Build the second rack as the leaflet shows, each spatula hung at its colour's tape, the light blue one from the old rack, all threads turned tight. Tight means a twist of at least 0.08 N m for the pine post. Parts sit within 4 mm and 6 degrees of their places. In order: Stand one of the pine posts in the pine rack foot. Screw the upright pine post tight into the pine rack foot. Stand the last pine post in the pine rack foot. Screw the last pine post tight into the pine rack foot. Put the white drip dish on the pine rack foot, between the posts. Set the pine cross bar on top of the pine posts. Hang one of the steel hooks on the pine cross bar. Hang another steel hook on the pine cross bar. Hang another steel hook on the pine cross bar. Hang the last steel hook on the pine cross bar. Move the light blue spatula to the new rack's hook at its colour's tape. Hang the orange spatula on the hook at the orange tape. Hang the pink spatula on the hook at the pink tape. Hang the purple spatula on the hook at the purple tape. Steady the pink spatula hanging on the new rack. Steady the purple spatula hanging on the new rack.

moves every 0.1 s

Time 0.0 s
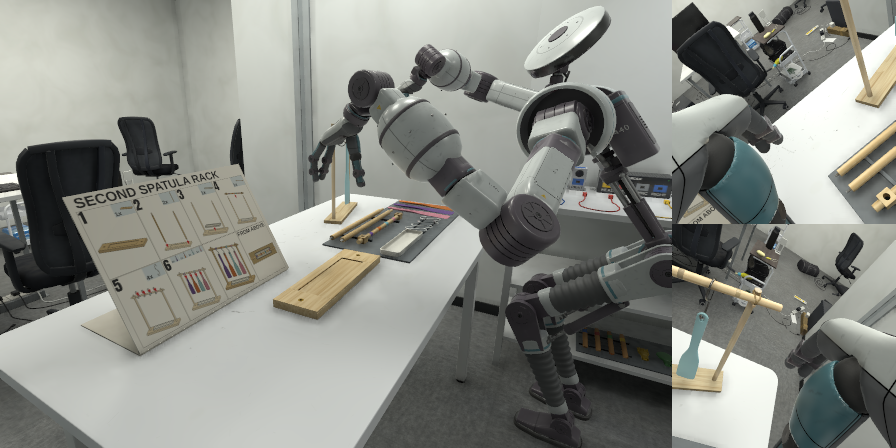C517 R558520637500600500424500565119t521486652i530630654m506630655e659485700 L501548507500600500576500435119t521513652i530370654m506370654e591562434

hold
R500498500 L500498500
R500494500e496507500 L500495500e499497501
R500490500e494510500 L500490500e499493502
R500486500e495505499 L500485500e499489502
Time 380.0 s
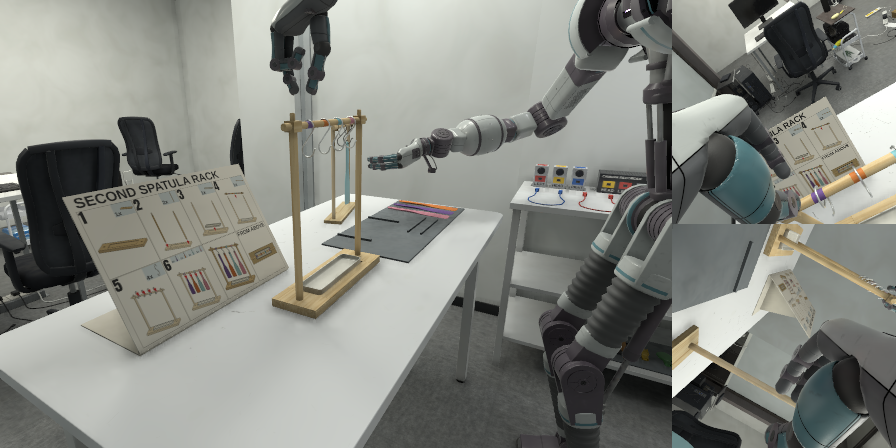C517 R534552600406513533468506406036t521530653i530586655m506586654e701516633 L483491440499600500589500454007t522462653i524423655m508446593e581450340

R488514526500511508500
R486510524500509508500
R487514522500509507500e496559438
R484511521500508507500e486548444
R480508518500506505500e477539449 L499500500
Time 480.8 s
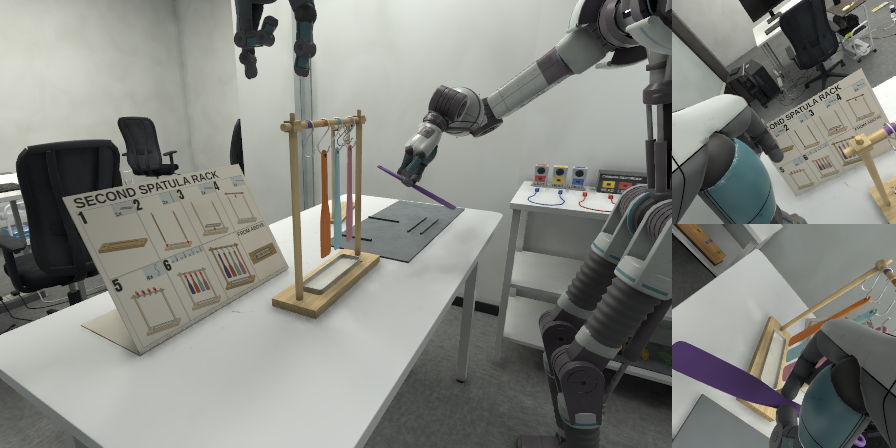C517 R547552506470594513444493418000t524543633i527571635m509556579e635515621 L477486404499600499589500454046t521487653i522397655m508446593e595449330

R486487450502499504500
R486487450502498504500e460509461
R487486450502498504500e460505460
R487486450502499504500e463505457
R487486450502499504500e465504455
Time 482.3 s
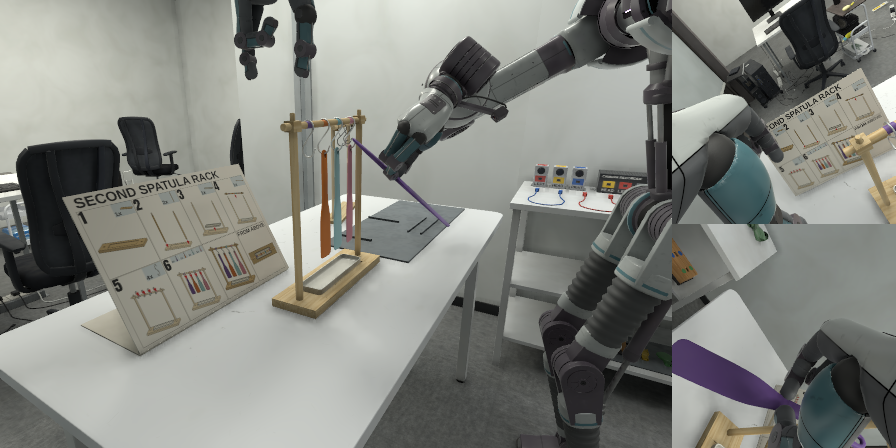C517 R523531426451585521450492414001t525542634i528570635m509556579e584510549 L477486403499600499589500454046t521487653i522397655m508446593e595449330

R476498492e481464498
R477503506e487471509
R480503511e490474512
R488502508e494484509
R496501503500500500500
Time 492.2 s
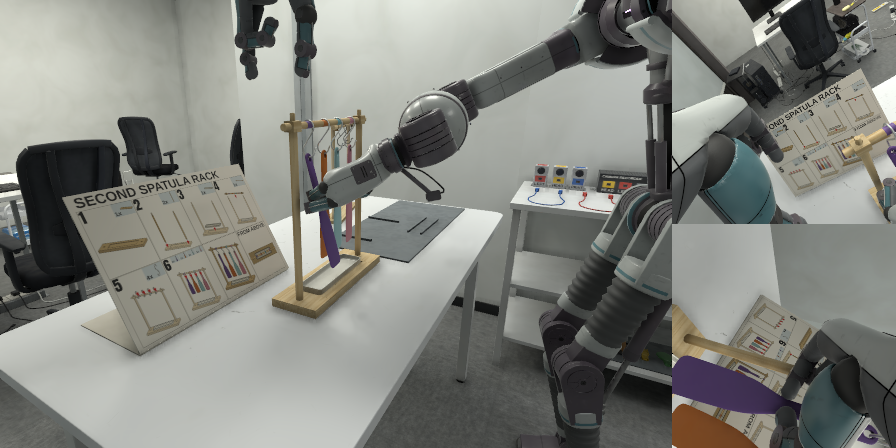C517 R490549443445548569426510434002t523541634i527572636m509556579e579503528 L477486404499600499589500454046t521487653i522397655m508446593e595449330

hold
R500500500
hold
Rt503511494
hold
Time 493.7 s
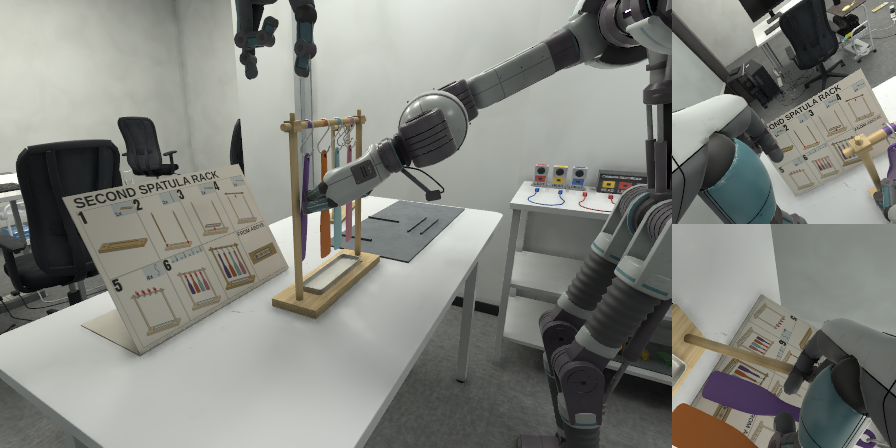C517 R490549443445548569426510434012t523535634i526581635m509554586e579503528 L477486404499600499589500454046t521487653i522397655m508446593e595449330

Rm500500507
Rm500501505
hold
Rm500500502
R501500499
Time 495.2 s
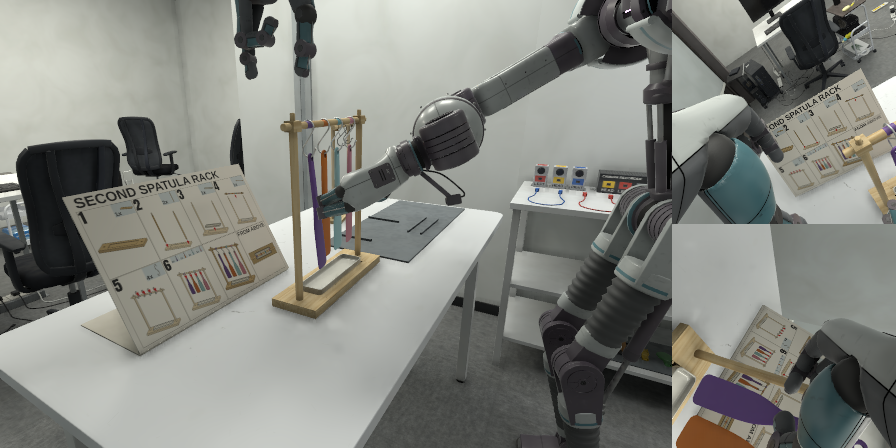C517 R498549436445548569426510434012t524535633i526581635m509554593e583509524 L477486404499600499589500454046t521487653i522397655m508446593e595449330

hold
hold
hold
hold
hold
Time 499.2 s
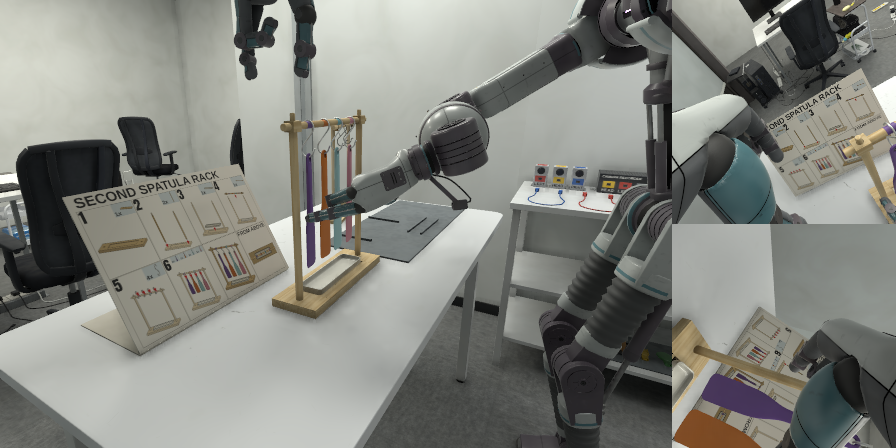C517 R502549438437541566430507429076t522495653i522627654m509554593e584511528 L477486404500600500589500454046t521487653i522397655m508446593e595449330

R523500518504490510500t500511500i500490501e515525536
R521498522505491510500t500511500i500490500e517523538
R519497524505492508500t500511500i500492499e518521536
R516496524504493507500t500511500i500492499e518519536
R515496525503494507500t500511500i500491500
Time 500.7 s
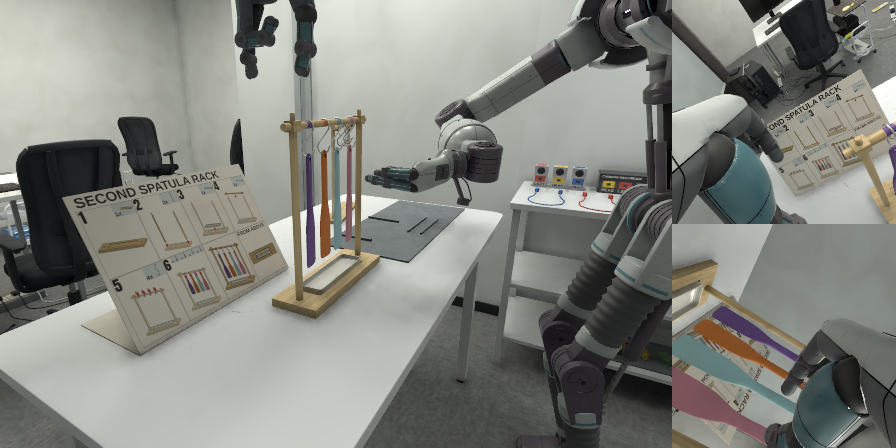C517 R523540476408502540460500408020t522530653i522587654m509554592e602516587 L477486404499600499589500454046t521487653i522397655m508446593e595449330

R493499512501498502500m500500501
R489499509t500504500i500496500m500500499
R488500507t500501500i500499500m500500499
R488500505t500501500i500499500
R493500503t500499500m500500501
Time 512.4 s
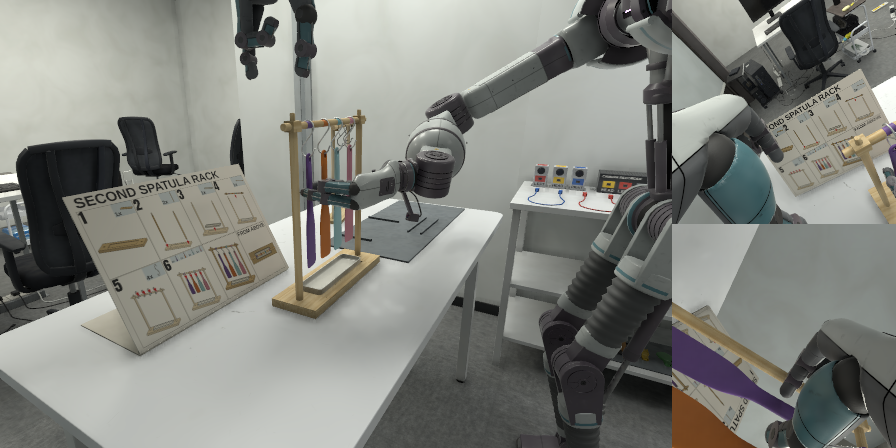C517 R489541444405500533467500405018t521531654i523585655m509554592e586512555 L477486404499600499589500454046t521487653i522397655m508446593e595449330

Rt500507499i500494500
R499500499t500507499
Rt500506500i501494500
Ri501495500
Rt500499500i500498500
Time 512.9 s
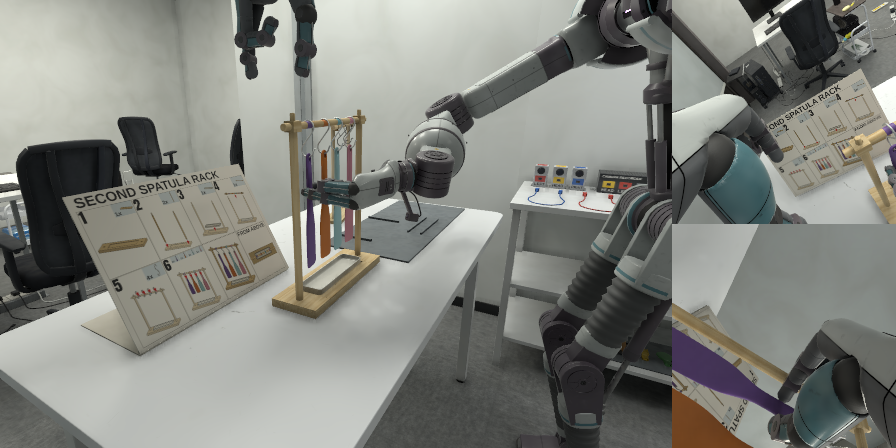C517 R488541444405500533467500405006t522540654i524577655m509554592e586511555 L477486404499600499589500454046t521487653i522397655m508446593e595449330

Rt500503499i500495499m500500499
Rt500504499m500500496
Ri501496499
Rm500500496
Rm500500497
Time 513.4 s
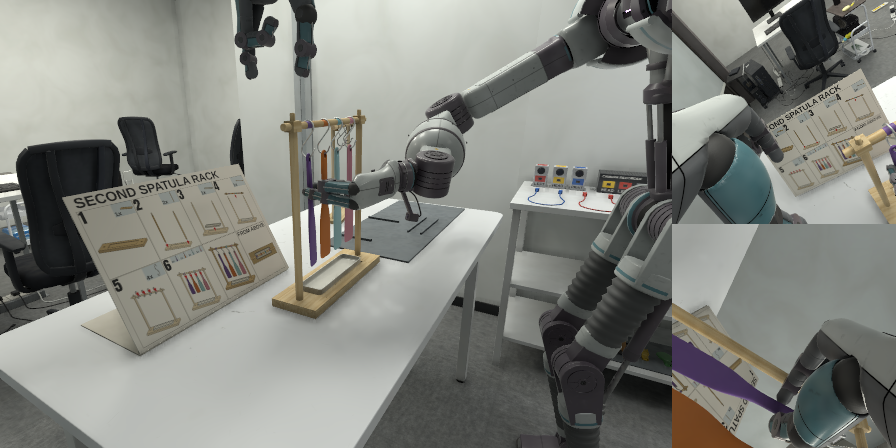C517 R488541444405500533467500405003t521541653i524574655m509554588e586511555 L477486404499600499589500454046t521487653i522397655m508446593e595449330

hold
hold
Rm500500499
Rt501503499
hold
hold
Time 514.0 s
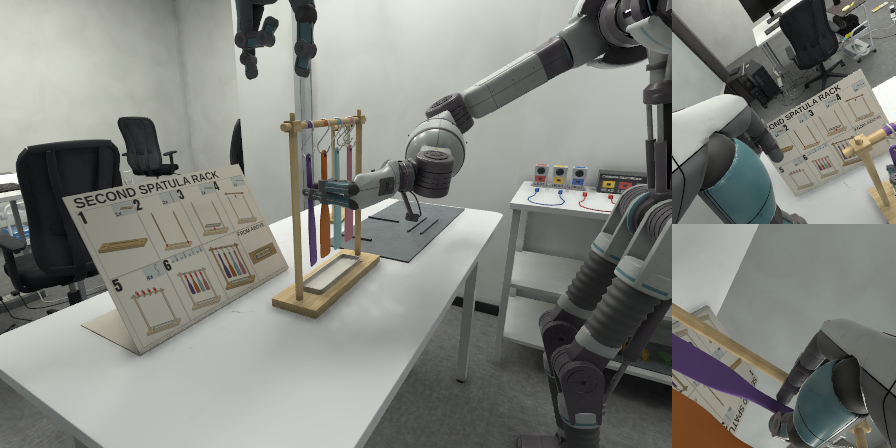C517 R488541444405500533467500405002t522542653i524574655m509554586e586511555 L477486404499600499589500454046t521487653i522397655m508446593e595449330

R500499500
R500497499499502500500
R499498498498506501500
R499499497498510502500e507518479
R499500496498511502500t500502500e513527476
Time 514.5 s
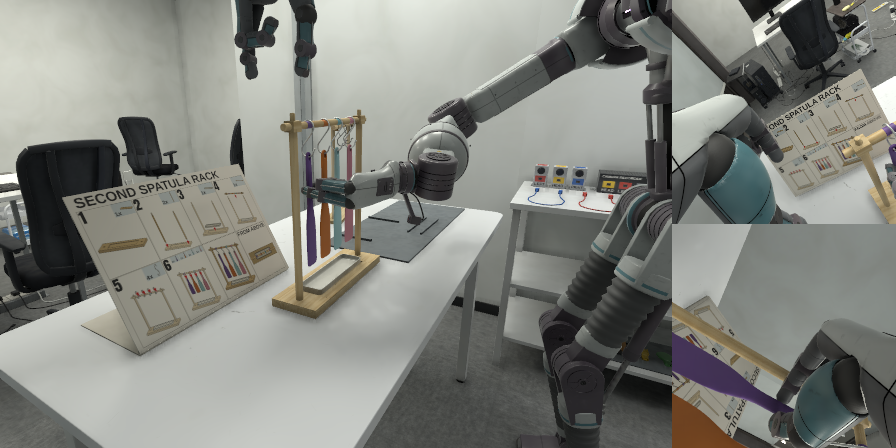C517 R488541444409500542458497409003t522541653i524575655m509554586e587515550 L477486404499600499589500454046t521487653i522397655m508446593e595449330

R499500497498509501500e516528477
R499501499499506501500i500497499e514520485
Re510512493
R501502500
R500501500
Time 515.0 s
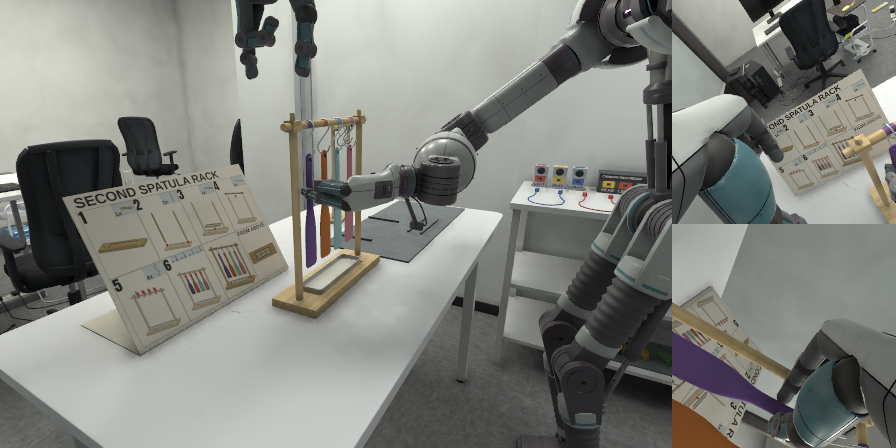C517 R488541444413500548452496413004t522540653i524575655m509554586e593524543 L477486404499600499589500454046t521487653i522397655m508446593e595449330

hold
hold
hold
Rt500503499i500497499
Rt500501500i500499500
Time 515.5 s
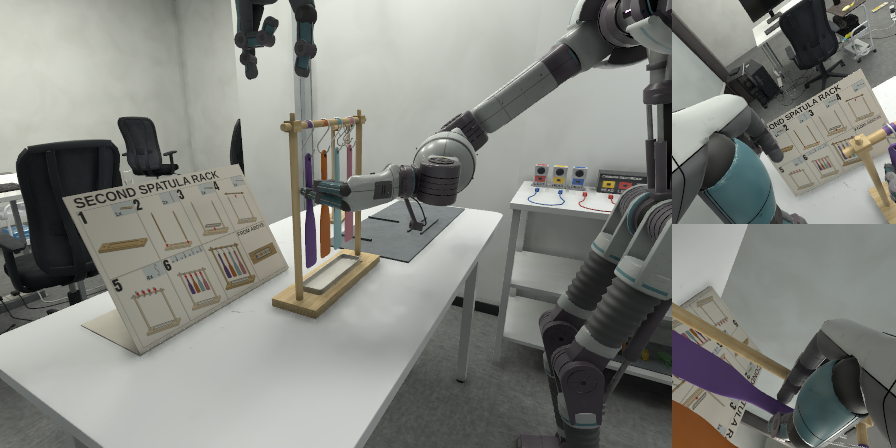C517 R488541444412499548452496413004t522540653i524575655m509554586e593524543 L477486404499600499589500454046t521487653i522397655m508446593e595449330

Rt500499500i500501500
hold
Rt500499500i500501500
Rt500499500i500501500
Rt500497500i499503500
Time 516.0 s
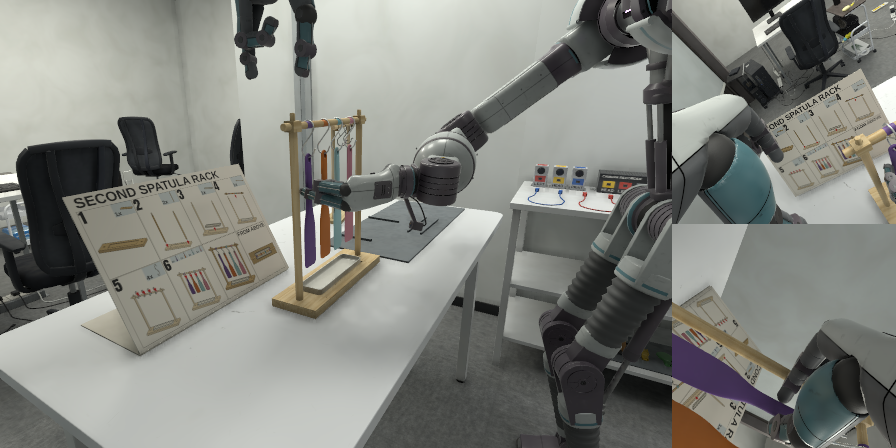C517 R488541444412499548452496413007t521538654i524577655m509554586e593524543 L477486404499600499589500454046t521487653i522397655m508446593e595449330

Rt500493500i499507500m500500502
Rt500493500i499507500m500499504
Rm500499504
Rm500500503
Ri500501500m500500503
Rm500501502
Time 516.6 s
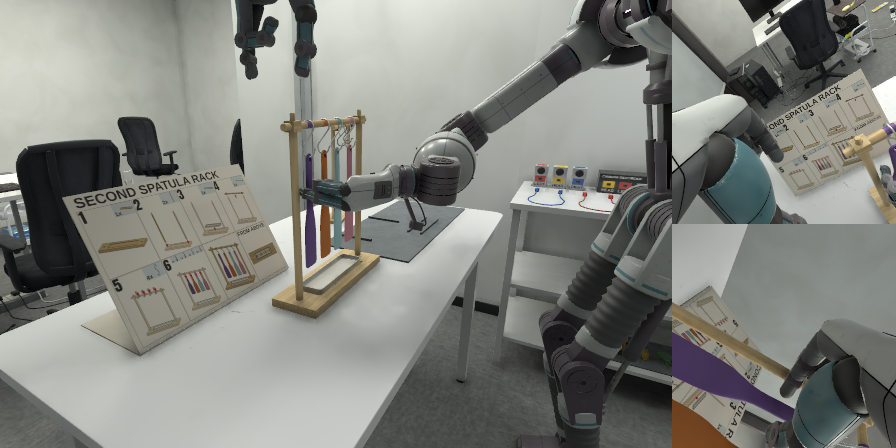C517 R488541444412499548452496413018t521531654i523584655m509554591e593524543 L477486404499600499589500454046t521487653i522397655m508446593e595449330

Rm499501502
hold
Rm500500501
R501500500
R506500497t500501500
R511500494
R513500493
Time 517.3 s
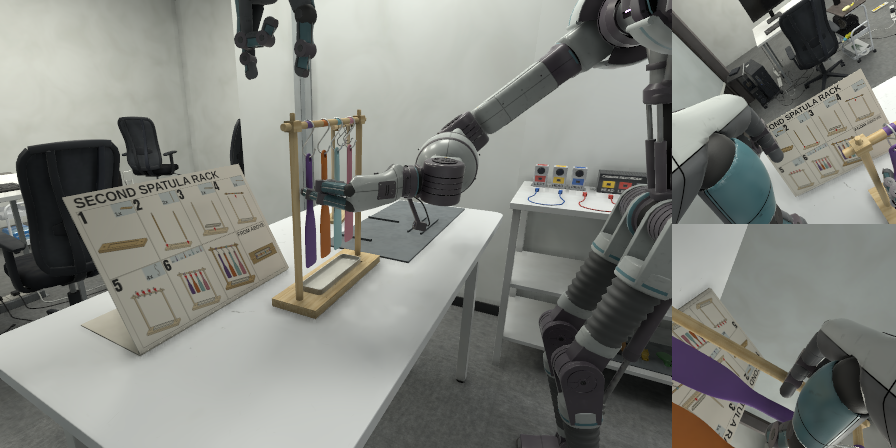C517 R490541442412499548452496412018t521531654i523585655m509554593e594525543 L477486404499600499589500454046t521487653i522397655m508446593e595449330

R513500493
R513501493
R512501493
R512500493
R511500494
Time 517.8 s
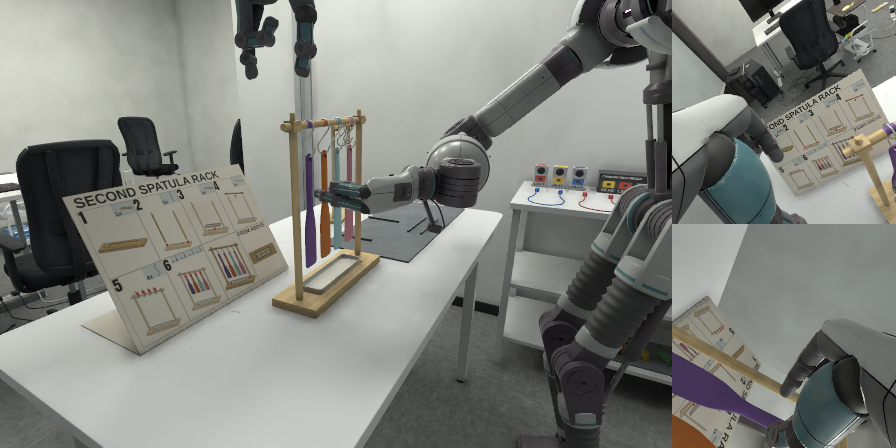C517 R497541439412499548452496412017t521532654i523585655m509554593e596528541 L477486404499600499589500454046t521487653i522397655m508446593e595449330

R507500496
hold
R500500500
hold
R502500500t500499500i500501500
R512497497t500495500i499505500e500500502
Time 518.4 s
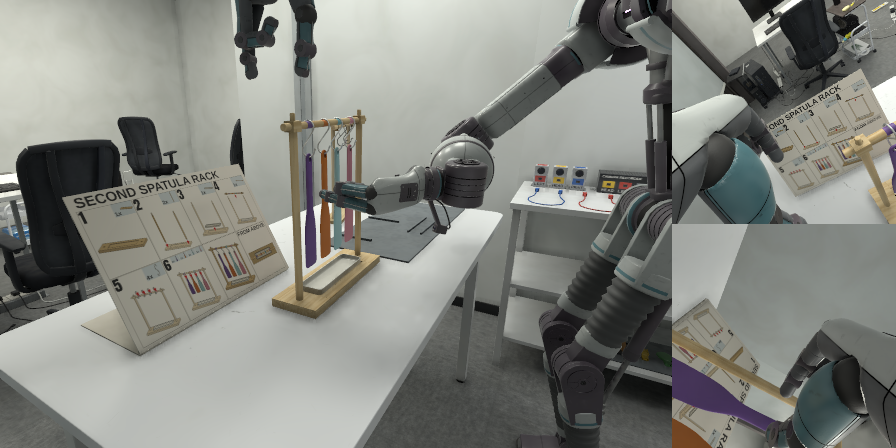C517 R499541438412499548452496413018t521531654i523585655m509554593e597529541 L477486404499600499589500454046t521487653i522397655m508446593e595449330

R523493495t500492500i499508500e502502502
R530491494t500490500i499510500e505506501
R533490493t500489500i499510500e514516498
R534490492t500489500i499510500e521523495
R533490493i500507500e518518495
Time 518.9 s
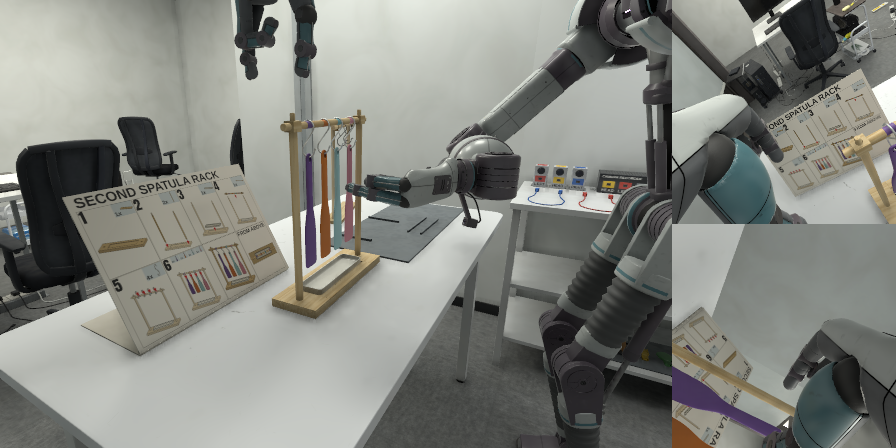C517 R515537434412500548452496412039t521517654i521599655m509554593e602535541 L477486404500600499589500454046t521487653i522397655m508446593e595449330

R528491493
R521493495
R512497497
R504499499
hold
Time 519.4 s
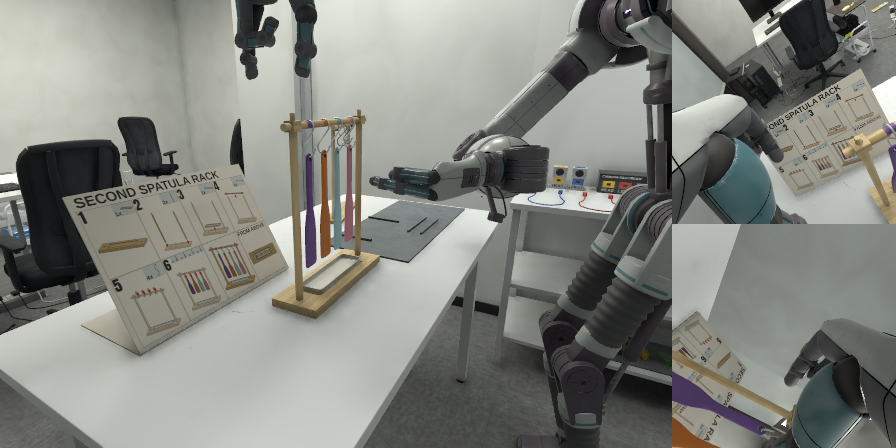C517 R525534432412500548452496412045t521513654i522603655m509554593e605538540 L477486404499600499589500454046t521487653i522397655m508446593e595449330

hold
hold
hold
hold
hold
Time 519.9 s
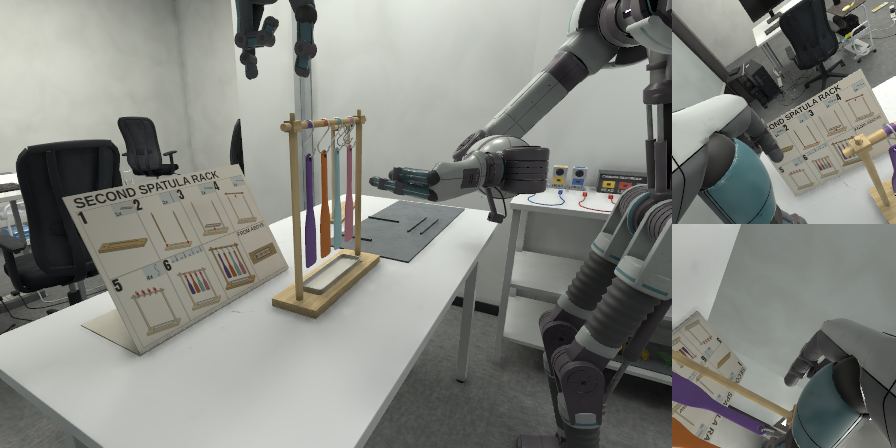C517 R525534432412499548452496413045t521513654i522603655m509554593e605538539 L477486404499600499589500454046t521487653i522397655m508446593e595449330

hold
hold
hold
hold
hold
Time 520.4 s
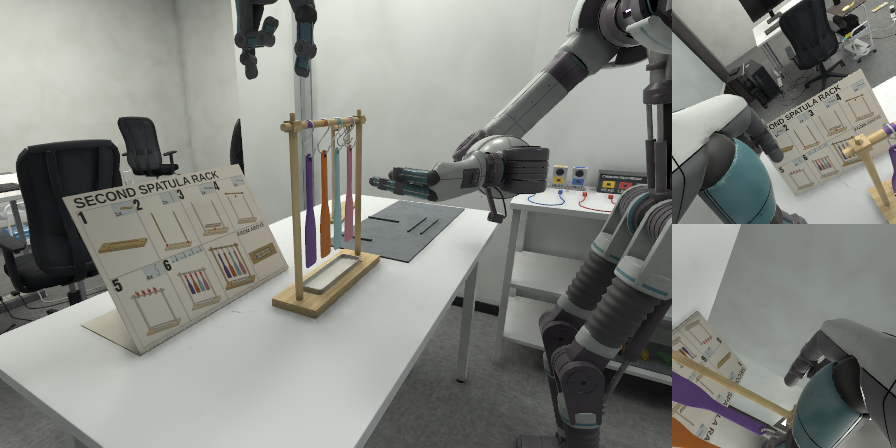C517 R525534432412499548452496413045t521513654i522603655m509554593e605538539 L477486404499600499589500454046t521487653i522397655m508446593e595449330

done
